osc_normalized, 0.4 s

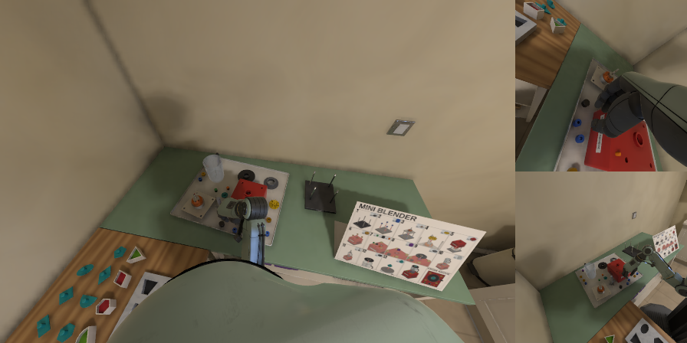R 446 -98 134, 6 -9 -99, 85 52 0, 26, tips 20 34 149, 31 78 150, 8 79 150, -14 49 80. Base. Head -29 49. Camera 98 -37 854, 57 -31 -76, -48 -88 0

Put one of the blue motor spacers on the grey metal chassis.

[0.001, -0.001, -0.242, 0.000, 0.000, 0.000, 0.55, 0.000, 0.000, 0.000, 0.000, 0.000, 0.000, 0.000, 0.000, 0.000, 0.000, 0.000, 0.000, 0.000, 0.000, 0.000, 0.000, 0.000]
